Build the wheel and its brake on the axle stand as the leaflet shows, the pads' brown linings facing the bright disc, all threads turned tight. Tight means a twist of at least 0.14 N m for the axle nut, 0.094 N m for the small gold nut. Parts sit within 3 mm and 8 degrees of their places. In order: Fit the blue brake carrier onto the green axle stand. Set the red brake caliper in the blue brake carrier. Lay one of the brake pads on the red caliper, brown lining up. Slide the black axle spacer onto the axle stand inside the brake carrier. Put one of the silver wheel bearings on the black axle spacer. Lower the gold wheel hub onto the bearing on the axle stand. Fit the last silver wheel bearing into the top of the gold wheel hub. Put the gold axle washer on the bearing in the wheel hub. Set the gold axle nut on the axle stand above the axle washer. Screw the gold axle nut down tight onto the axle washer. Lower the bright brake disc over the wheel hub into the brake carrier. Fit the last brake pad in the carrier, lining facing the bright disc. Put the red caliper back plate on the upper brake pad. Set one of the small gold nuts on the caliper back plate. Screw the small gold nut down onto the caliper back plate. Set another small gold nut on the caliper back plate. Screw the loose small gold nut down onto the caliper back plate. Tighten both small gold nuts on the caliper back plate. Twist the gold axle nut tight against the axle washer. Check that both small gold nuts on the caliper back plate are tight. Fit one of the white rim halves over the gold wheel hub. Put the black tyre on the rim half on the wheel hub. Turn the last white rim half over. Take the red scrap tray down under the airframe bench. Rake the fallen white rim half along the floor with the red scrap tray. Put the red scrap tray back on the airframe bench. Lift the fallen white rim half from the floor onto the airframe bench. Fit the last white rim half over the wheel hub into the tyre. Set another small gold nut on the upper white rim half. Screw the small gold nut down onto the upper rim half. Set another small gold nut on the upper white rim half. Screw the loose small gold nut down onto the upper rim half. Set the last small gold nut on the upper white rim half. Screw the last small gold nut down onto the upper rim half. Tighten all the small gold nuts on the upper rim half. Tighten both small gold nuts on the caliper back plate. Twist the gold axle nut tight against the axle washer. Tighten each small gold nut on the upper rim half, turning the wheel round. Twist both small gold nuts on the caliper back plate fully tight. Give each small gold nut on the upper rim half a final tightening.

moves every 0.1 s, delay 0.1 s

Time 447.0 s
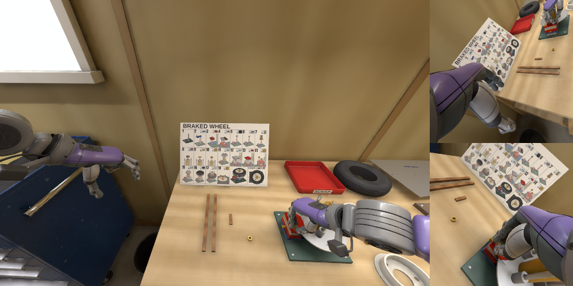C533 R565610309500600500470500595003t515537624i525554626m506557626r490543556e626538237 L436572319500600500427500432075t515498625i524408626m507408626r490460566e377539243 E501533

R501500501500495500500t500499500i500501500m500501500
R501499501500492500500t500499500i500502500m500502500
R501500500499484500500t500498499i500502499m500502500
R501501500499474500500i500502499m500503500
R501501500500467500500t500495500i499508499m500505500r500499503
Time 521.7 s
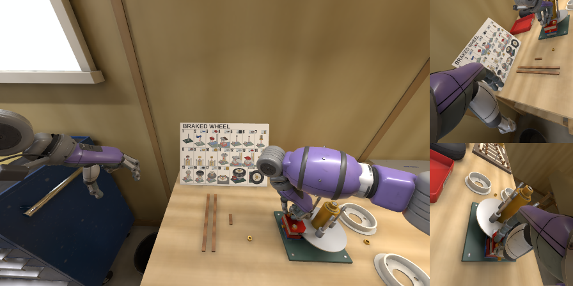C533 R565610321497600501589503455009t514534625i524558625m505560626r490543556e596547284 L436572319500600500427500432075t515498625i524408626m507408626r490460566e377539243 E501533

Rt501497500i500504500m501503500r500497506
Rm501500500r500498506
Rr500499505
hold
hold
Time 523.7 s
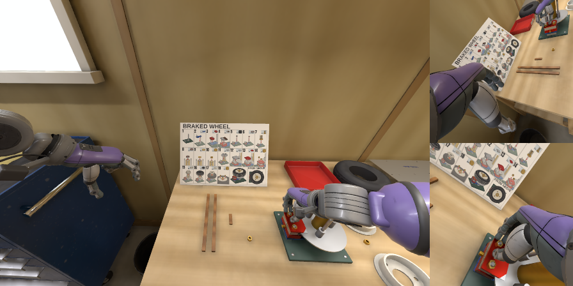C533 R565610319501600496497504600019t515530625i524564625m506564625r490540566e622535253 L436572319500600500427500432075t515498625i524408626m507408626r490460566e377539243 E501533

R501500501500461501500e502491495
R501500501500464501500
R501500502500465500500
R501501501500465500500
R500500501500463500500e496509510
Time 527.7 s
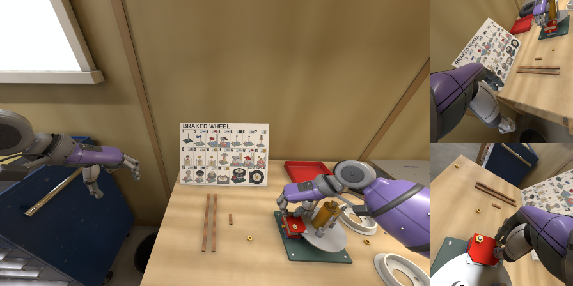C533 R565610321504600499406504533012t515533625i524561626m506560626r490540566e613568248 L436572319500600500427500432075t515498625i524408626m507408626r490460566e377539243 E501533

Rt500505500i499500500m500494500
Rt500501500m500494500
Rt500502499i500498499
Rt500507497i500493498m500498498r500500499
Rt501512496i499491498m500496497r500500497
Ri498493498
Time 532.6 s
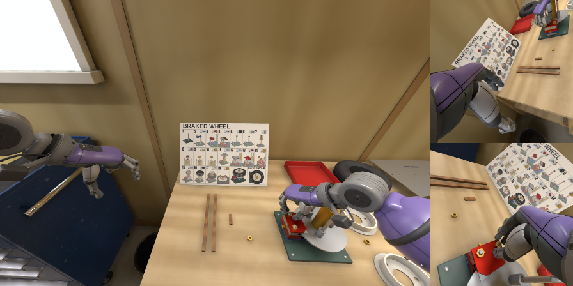C533 R565610320502600497439504579013t515533625i524561626m506561625r490540566e617566239 L436572319500600500427500432075t515498625i524408626m507408626r490460566e377539243 E501533

Rt500501499m500495500
Rm500497500
Rt500506498i500495499m500499499r500500499
Rt500512497i499493499m500498498r500500497
Rm500497498
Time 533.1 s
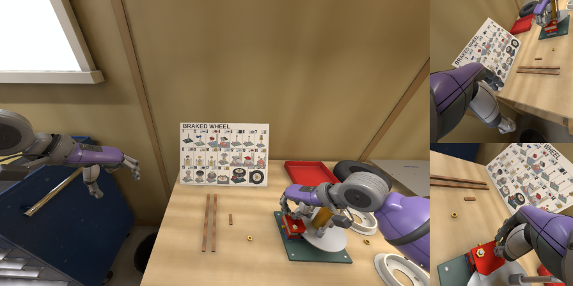C533 R565610320502600497439504580008t516535624i524559625m506557626r490540566e617566239 L436572319500600500427500432075t515498625i524408626m507408626r490460566e377539243 E501533

Rr500500497
Rr500500497
Ri499494498r500500497
Rt501511496m499496498r500500497
R500500500500501500500t501514495i499493497m499495497r500501497
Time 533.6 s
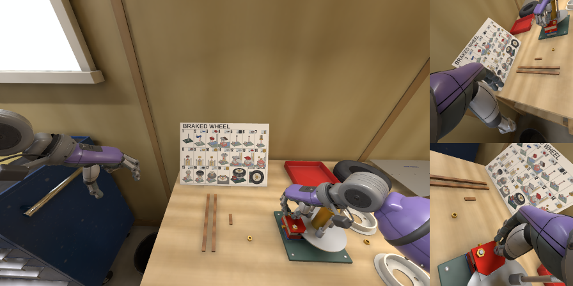C533 R565610320502600497439504580006t515537624i524558626m507557625r490540561e617566239 L436572319500600500427500432075t515498625i524408626m507408626r490460566e377539243 E501533

R500500500500506500500t502521492i498490496m499492496
R499500501500512500500t502524490i498488495m500492496r500501498
R499500501500522500500i497487495r500501498
R499500500500531500500t503526488i497486495m500491496
R498500500500538500500t504527488r500501499
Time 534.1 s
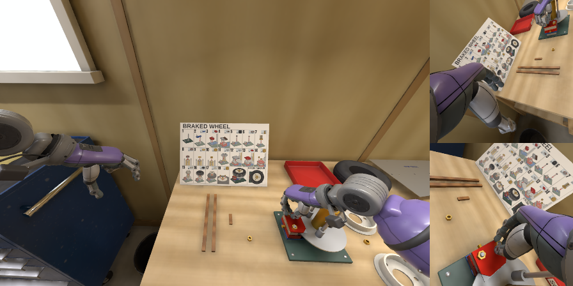C533 R565610320502600497454504589003t515538624i525557625m506555624r490542557e617567239 L436572319500600500427500432075t515498625i524408626m507408626r490460566e377539243 E501533

R498500500500538500500
R498500501500526501500m499490495
hold
hold
hold
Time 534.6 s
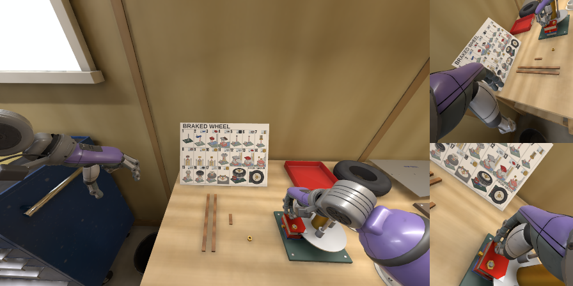C533 R565610320500600496502504600002t514538624i525556625m505555624r490543556e611575239 L436572319500600500427500432075t515498625i524408626m507408626r490460566e377539243 E501533

Rt502514495i498494497m500495497
Rt501500500i500501500m501500500
Rt500499500m500501500
Rt500499500i500501500m500502500
Rt500499499i500502500m500503500
Rt501499499i500503500m500503500
Rt501495500i500506500m500507501r500499504
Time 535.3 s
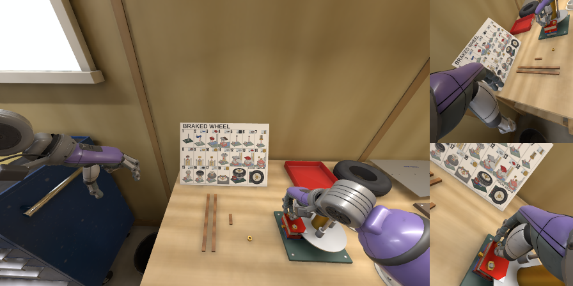C533 R565610320500600496501504600008t513535624i525558625m505557624r490543556e611575240 L436572319500600500427500432075t515498625i524408626m507408626r490460566e377539243 E501533

Rt501494500i499505500m500508501r500499505
Rt501496500m501504500r500499505
Rm501500500r500499505
Rr500499505
hold
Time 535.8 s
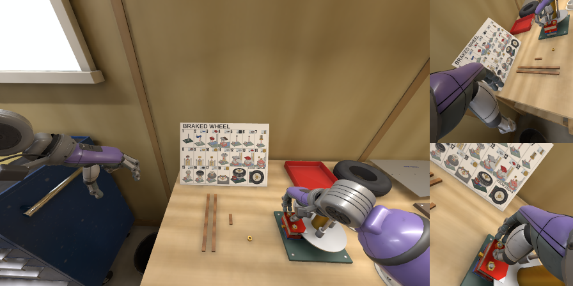C533 R565610320499600496501504600020t515529624i524564625m506565625r490541562e611575240 L436572319500600500427500432075t515498625i524408626m507408626r490460566e377539243 E501533

hold
R501501500500492500500
R501501500500486500500
R501501500500489500500
R501500500500495500500
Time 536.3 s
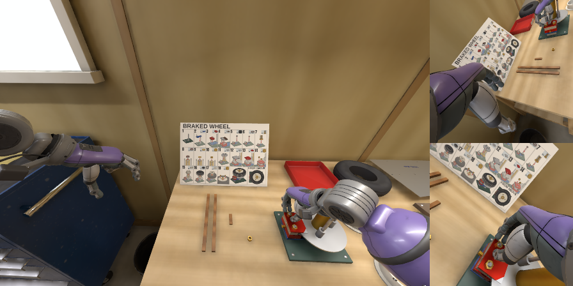C533 R565610320500600496491504600019t515529624i524564625m506564625r490541566e613573239 L436572319500600500427500432075t515498625i524408626m507408626r490460566e377539243 E501533

R500500500
hold
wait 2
Rt500503500i500495500m500496500
hold
Ri500495500m500495500
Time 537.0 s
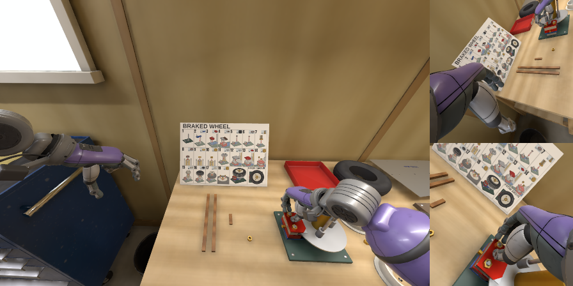C533 R565610320500600496487504599018t515530624i524563625m506563625r490541566e614572239 L436572319500600500427500432075t515498625i524408626m507408626r490460566e377539243 E501533

Rt500503501i499500500m500501500
Rm500501500
Rt500504501
Rt500506500
Rt500507500
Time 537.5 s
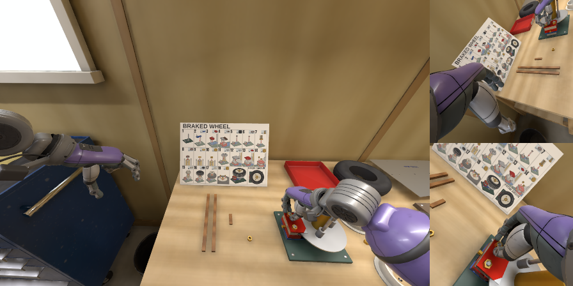C533 R565610320500600496487504599013t515534625i523562626m507562625r490541566e614573239 L436572319500600500427500432075t515498625i524408626m507408626r490460566e377539243 E501533

Rt500505498i500496499m500497499
Rt501510496i499493498m499494498r500500498
Rt501514494i499490497m499493497r500500497
Rt501512495i499491497m500496498r500500497
Rt501513495m500499499r500500497
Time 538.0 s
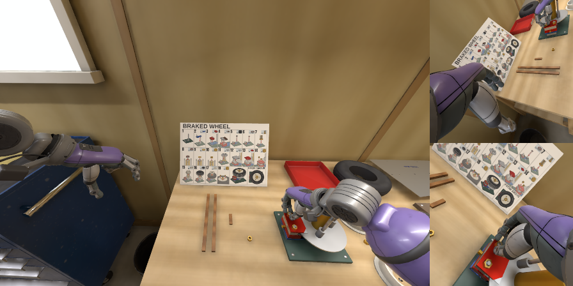C533 R565610320500600496487504599008t515536625i524562626m506557624r490541564e614572239 L436572319500600500427500432075t515498625i524408626m507408626r490460566e377539243 E501533

Rt501515495i498490497r500500497
Rr500500497
Rm500499500r500500497
Rt501514495r500501497
R500500501500505500500
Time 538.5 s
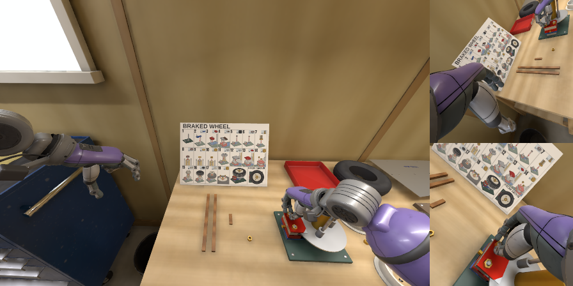C533 R565610320500600496487504599008t515537624i524562626m506557623r490541559e614572238 L436572319500600500427500432075t515498625i524408626m507408626r490460566e377539243 E501533

R499500501500515500500
R499501500500529499500r500501499
R499500501500543499500
R499500501500550500500
R499500501500548500500
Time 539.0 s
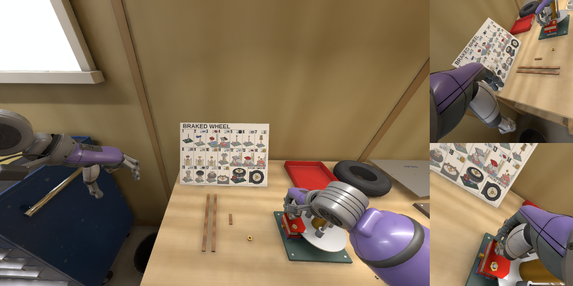C533 R565610320499600496525504597006t513538624i523559625m506557624r490542557e607580242 L436572319500600500427500432075t515498625i524408626m507408626r490460566e377539243 E501533

R498500501499544500500e469514530
R496499503500534500500t505513496m500498499r500501499e502477539
R498499502500525499500e525450542
R501500501500519499500t507512496m500494498e525446537
R501500500499518500500e513455530
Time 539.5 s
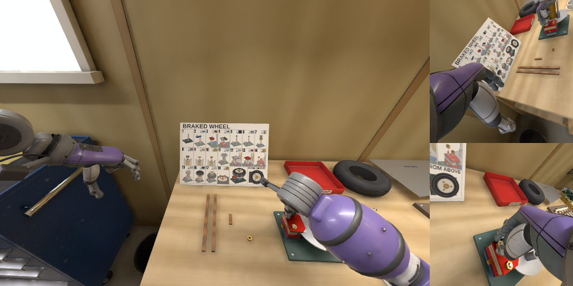C533 R564610320497600498580503559006t511539624i524559625m506560625r490543556e601578258 L436572319500600500427500432075t515498625i524408626m507408626r490460566e377539243 E501533

R501500500499518500500e506462526
R501500500499517500500e501468523
R501500500499518500500t508512496e498472521
R501500500499530501500e491466528
R501500499500544500500e485464532
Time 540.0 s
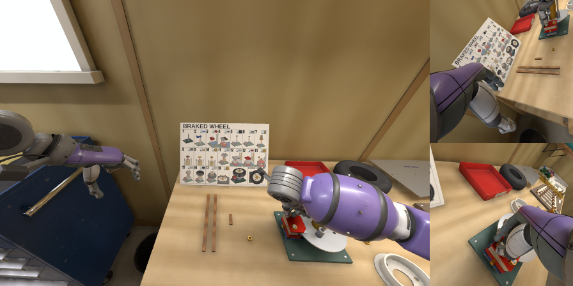C533 R564611321497600499595503532006t512538624i524559625m505559625r490543556e604559272 L436572319500600500427500432075t515498625i524408626m507408626r490460566e377539243 E501533

R502499499500538499500e486475524
R501499499499519500500t499507498i499498499
R500500499t496506498i500500499
R500500499500500500500t495504499i500501500m500495498
Rt495505498m500495497
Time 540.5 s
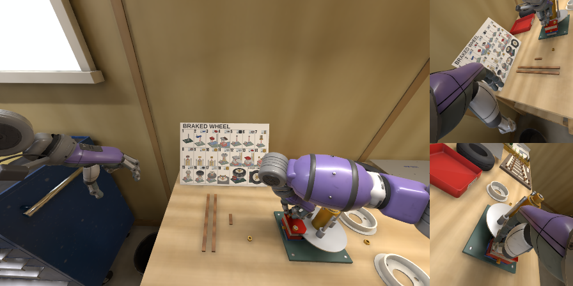C533 R564610321496600500599504486002t520540624i523555624m506560625r490543556e599549281 L436572319500600500427500432075t515498625i524408626m507408626r490460566e377539243 E501533

Rt495507497i500499500m500494497
Rt497507498m500495498
Rt499503499i500499500m500498499
Rt500499500i500501500m500500501
Rt500499500i500502500m500501500
Rt500498500i500503500m500502500
Rt500498500i500503500m500503500
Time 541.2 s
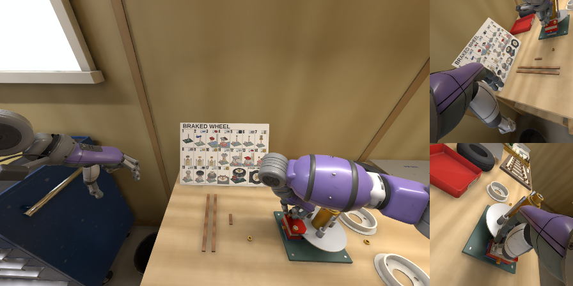C533 R564610320497600500599503487006t520538624i523556624m506561625r490543556e599550281 L436572319500600500427500432075t515498625i524408626m507408626r490460566e377539243 E501533

Rt500496500i500504500m500504500
Ri500501500m500503500
hold
hold
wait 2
R499500499500481501500e508485498
